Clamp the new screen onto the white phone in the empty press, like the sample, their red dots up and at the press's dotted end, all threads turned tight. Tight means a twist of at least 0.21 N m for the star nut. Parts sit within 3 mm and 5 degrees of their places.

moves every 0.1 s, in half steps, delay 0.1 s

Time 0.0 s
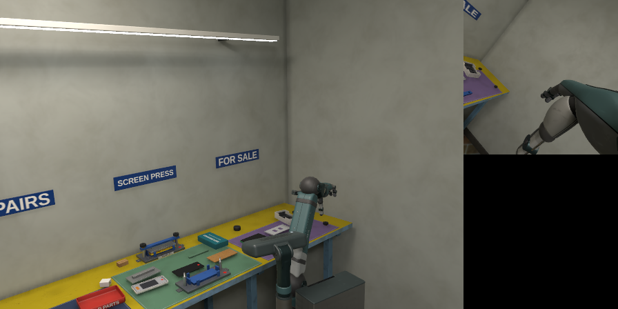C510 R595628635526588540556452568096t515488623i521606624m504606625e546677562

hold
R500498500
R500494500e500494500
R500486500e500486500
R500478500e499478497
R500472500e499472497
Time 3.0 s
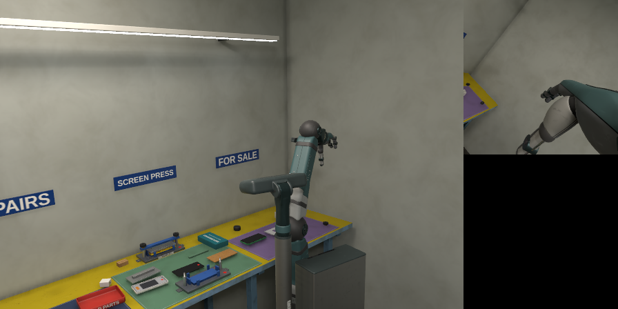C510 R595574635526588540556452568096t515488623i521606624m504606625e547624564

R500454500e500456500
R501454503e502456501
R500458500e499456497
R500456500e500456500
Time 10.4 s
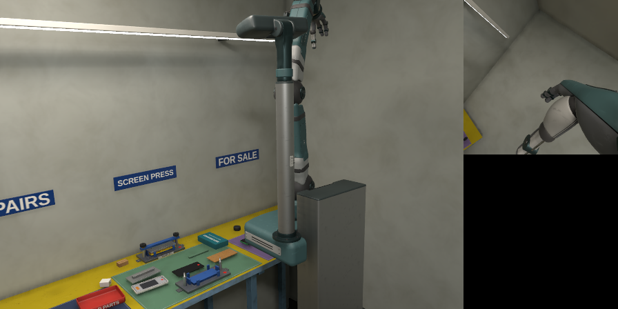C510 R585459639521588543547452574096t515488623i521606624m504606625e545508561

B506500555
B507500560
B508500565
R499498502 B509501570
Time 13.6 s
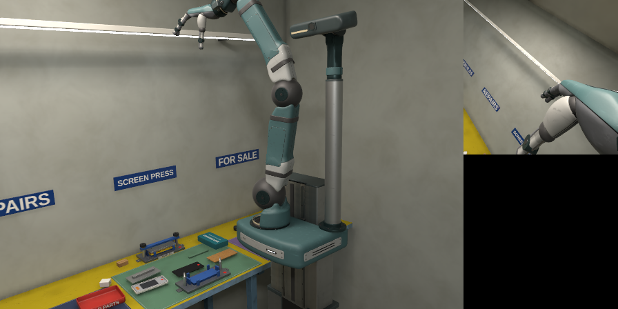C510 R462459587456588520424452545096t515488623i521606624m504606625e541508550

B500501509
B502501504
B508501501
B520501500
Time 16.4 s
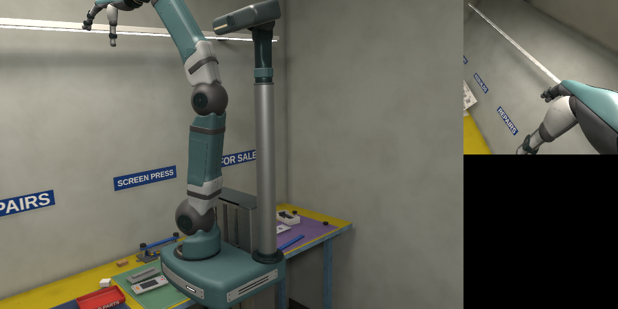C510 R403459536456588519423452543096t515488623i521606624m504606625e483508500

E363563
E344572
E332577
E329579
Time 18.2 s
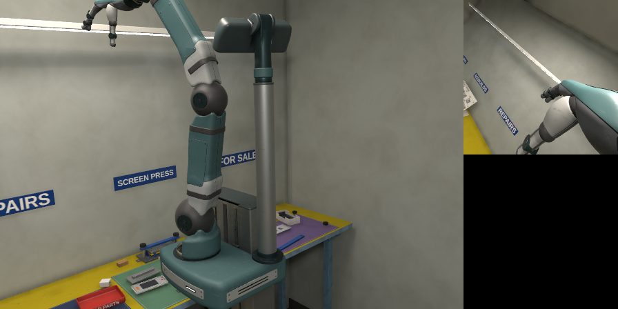C510 R403459536456588519423452543096t515488623i521606624m504606625e483508500

R434540550503504499500i500493501m500495500
R425552559502506501500t500505500m500495500
R424560565502506501500t500505501m500499500
R429564565502506501500t500511502i500495501m500497500
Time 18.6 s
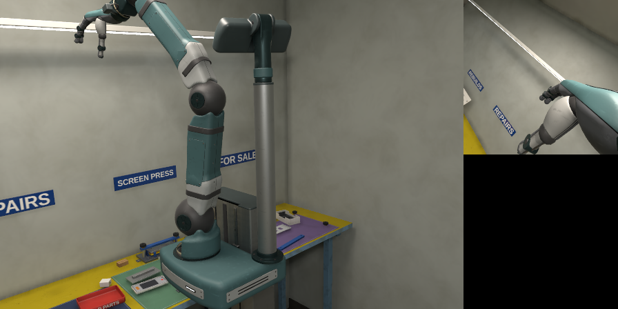C510 R389468546457588521425452545089t515495624i521598626m504600625e482507500

R432568564502506501500t500503501i500499500m500499500
R436572564502506501500t500498500m500498500
R441576564502506501500t500495499i500502499
R445580564501506503500
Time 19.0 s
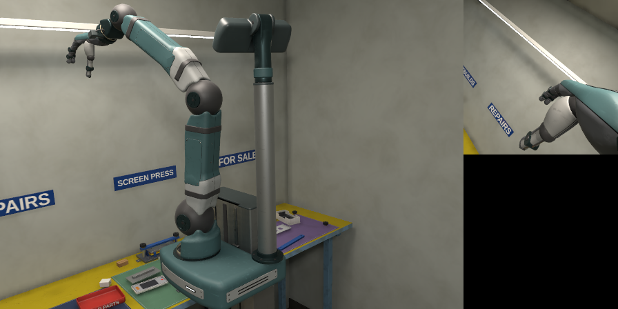C510 R376482559458587524427452548084t515498625i521596626m504598625e480507501

R450584562501506503500
R455586562502506501500
R459588562502506501500
R464592562502506501500
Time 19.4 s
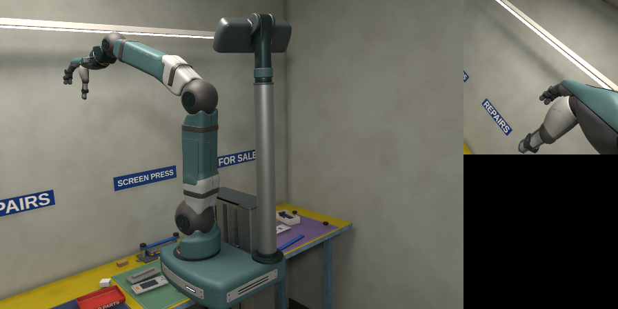C510 R366499572458587526429451551086t515496625i521597625m504598625e477507502

R470594559502506501500
R473596558502508501500
R478598556
R481600555502508501500
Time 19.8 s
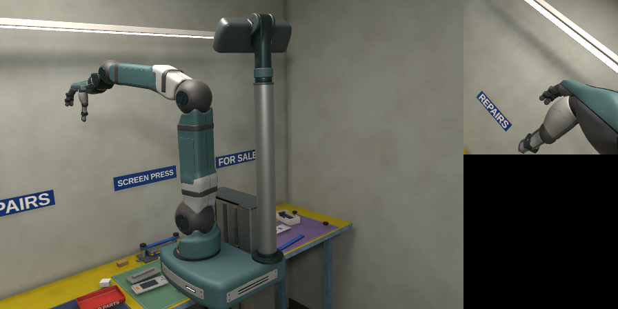C510 R360516582459587528432450553086t515496625i521597625m504598625e473506504

R485602555502508501500
R489602553502508501500
R494604551502508501500
R498606548502508501500
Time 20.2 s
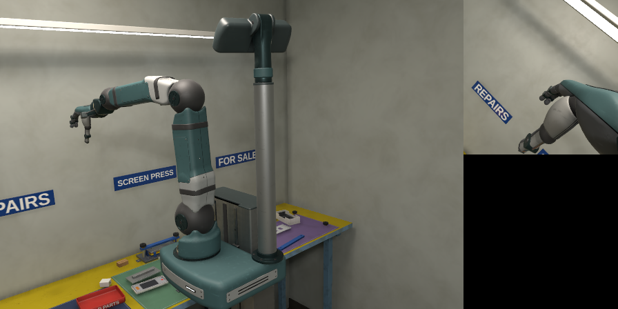C510 R356539595460586531435449556086t515496625i521597625m504598625e467506508

R503606547502508501500
R507606544502508501500
R510608541500508500500
R516610539500508500500
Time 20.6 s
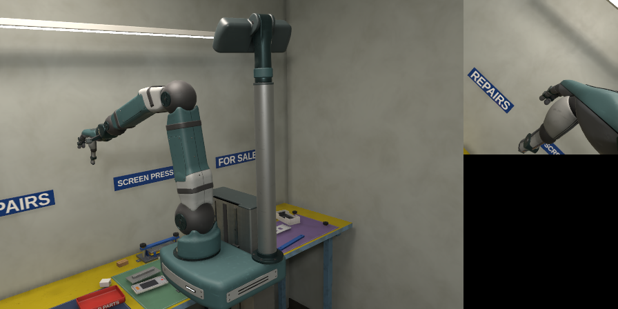C510 R357561604461585534438448559086t515496625i521597625m504598625e461506514

R519610537503508499500
R523608534503508499500
R527608531502508501500
R528610530502508501500
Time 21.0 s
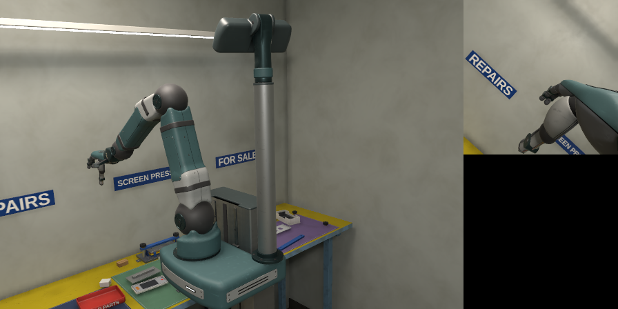C510 R361584611462585537441447562086t515496625i521597625m504598625e454508522

R531610527502508501500
R536608523500508500500
R540608518500508500500
R542608515503508499500
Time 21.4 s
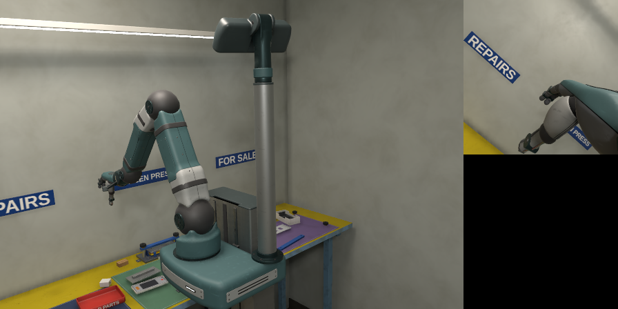C510 R367606616464585539445447564086t515496625i521597625m504598625e446513532

R544606511503508499500
R545606509502508501500
R549606505502508501500
R552606499501508498500
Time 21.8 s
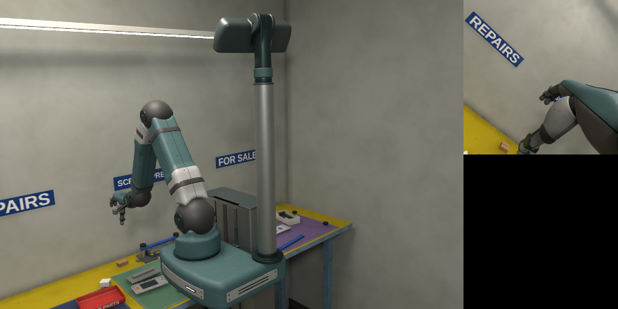C510 R376628618466584543449445566086t515496625i521597625m504598625e438520545

R555602494501508498500
R556602491502508501500
R557600484502508501500
R559598481502508501500
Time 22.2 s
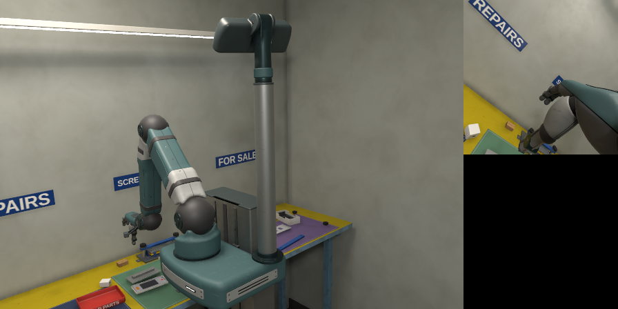C510 R387649617468583545453445569086t515496625i521597625m504598625e432533558

R560596474500508500500
R560594470500508500500
R556580470503506499500
R548566471503506499500
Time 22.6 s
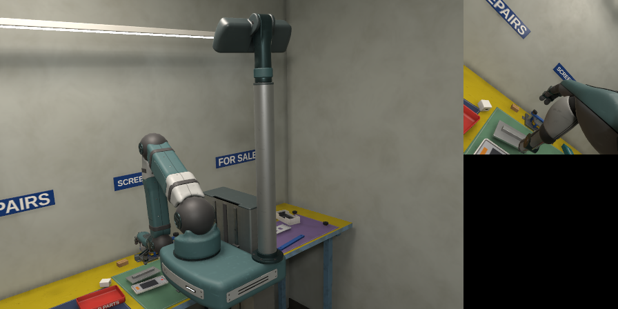C510 R399668611470583547457444571086t515496625i521597625m504598625e428550571

R537548476
R524532483
R512516490500502500500
hold
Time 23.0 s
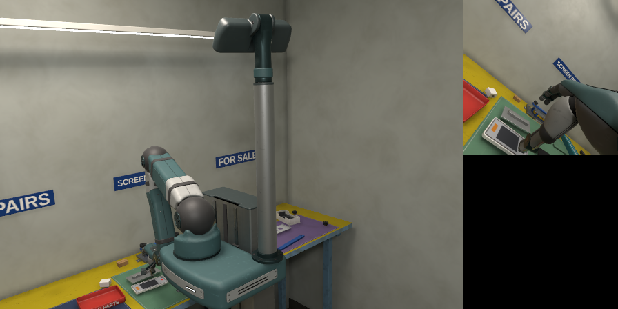C510 R406677607472582549458443571086t515496625i521597625m504598625e427562577

hold
hold
R495506513494500495500
R489514526487500486500
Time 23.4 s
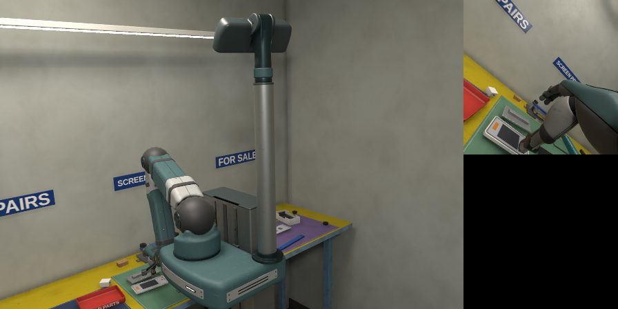C510 R406677607472582549459443571086t515496625i521597625m504598625e427563577

R484522541480498481500
R480526548478498477500
R481530551476498477500
R480530553473498477500
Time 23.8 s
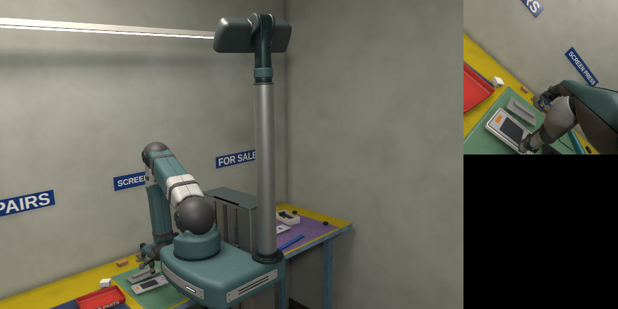C510 R403682614481590538452457577086t515496625i521597625m504598625e429558576

R481534551473496477500
R483538547473496477500
R488556537472496479500
R492574525473498482500
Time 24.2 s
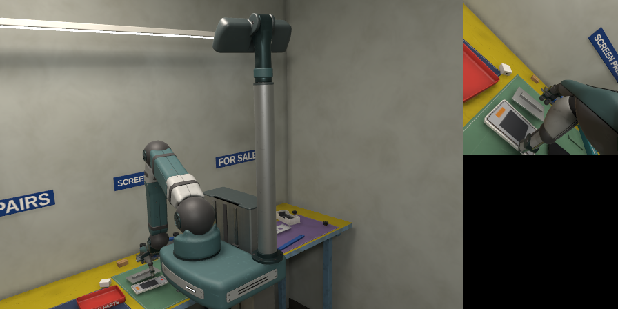C510 R400691625497598518445483582086t515496625i521597625m504598625e430557576

R496576512480498487500
R498564504488500492500
R500550500495500497500
R500538500
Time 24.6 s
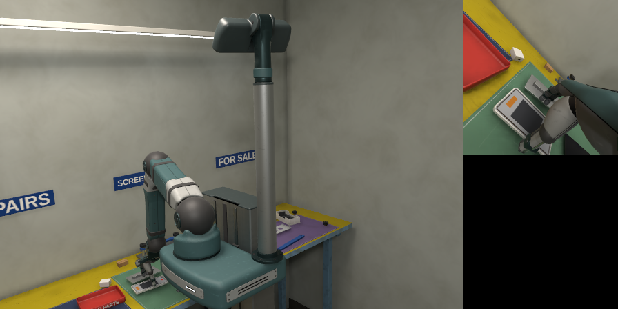C510 R399705626506600506443498582086t515496625i521597625m504598625e428567579

R500526500
R500516500
hold
hold
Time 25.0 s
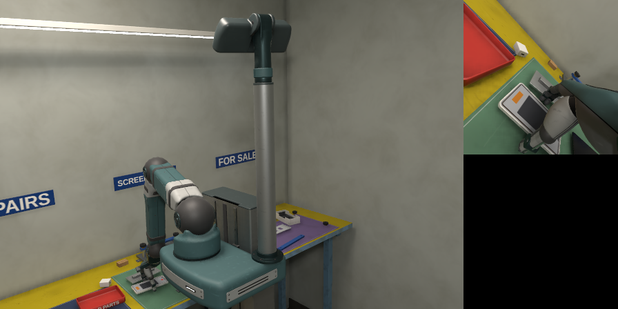C510 R399710626506600505443499582086t515496625i521597625m504598625e428573581

hold
Rt500504500i500494500m500495500
hold
Ri500494500m500495500
Rt500503500i500494500m500495500
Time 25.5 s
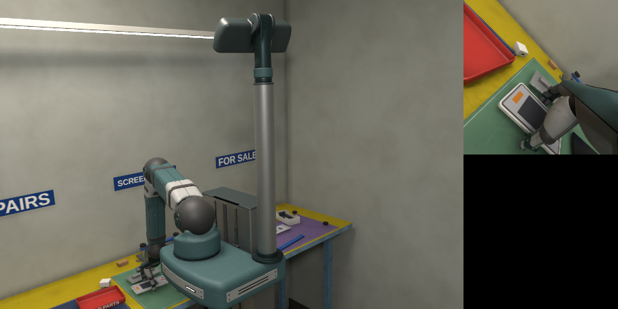C510 R399710626506600505443499582078t515500625i521592625m504593625e428573581

Rt500504500i500494500m500495500
Ri500494500m500495500
Rt500503500i500500501m500495500
Rt500500499i500502500m500495500
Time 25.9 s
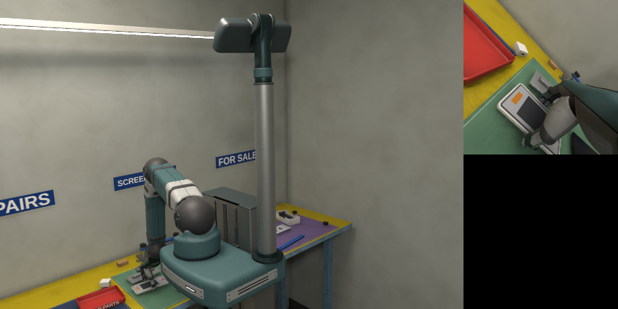C510 R399710626506600505443499582069t515503625i521586625m504588625e428573581

Rt500498500m500495500
Rt500502500i500498500m500499500
Rt500510501i500494500m500499500
Rt500518500i500490500m500498499
